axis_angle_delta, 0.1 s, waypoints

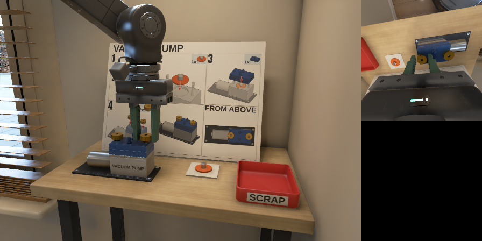R 575 -100 93, 0 0 -100, -55 83 0, 32. Camera 276 -573 273, 62 74 -26, 76 -64 0

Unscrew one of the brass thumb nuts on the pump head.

position: -0.1 0.1 0.0; rotation: -0.02 -0.04 -1.00 4.0; gripper: 0.0
